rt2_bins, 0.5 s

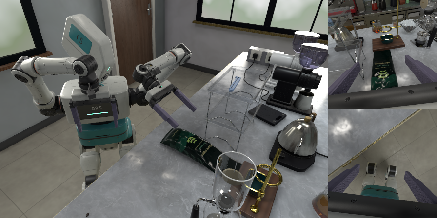R 372 24 138, 0 0 -100, 0 -100 0, 128. L 421 367 169, 67 57 -47, 65 -76 0, 128. Camera 1090 135 686, -81 18 -56, 21 98 0

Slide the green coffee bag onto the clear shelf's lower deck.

0 128 128 98 128 128 128 0 128 128 98 128 128 128 0
